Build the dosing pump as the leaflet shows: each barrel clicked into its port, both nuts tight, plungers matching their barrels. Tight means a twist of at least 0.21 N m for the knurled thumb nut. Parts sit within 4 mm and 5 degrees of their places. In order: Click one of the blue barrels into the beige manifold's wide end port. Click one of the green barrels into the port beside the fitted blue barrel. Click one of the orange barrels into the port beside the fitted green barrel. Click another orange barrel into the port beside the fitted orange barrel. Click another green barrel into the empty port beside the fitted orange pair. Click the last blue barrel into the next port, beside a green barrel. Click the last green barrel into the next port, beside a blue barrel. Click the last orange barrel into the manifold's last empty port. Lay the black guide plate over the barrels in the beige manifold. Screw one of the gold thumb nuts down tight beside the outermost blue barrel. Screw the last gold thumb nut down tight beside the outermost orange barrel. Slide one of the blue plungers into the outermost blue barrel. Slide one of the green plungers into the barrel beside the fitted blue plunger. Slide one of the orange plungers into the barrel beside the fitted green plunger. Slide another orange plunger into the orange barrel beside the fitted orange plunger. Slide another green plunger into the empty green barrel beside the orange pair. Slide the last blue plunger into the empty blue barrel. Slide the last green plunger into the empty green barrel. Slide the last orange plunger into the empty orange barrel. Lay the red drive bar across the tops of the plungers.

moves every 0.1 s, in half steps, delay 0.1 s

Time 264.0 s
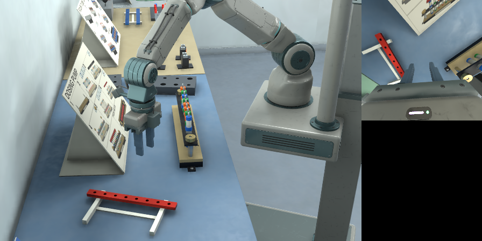C529 R472688541500600500550500587040e517593610

R469530397500466500500
R472538403501468501500
R478546427499476501500
R489550461
R495540489
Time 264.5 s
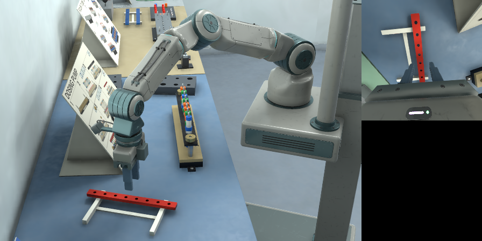C529 R465698517501600500526499597040e512617588

R499522499
R501510501
R500502503
hold
hold
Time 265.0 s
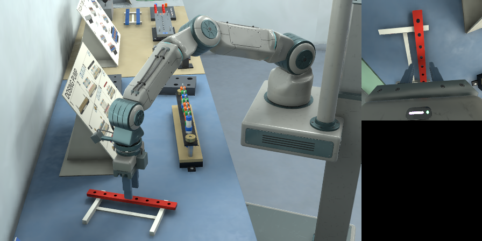C529 R464702516500600500526500597040e511621587

R500500500
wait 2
R499512501
R499524501500502500500
R499530501
R500526500
R500518500
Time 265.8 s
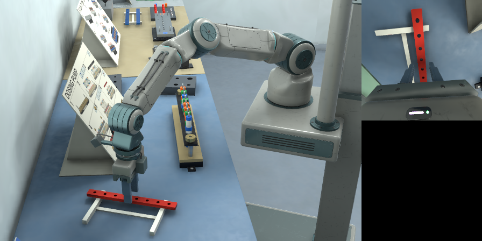C529 R464707517500600500527500596040e510623586

R500510500
hold
hold
R500500500500500500460
hold
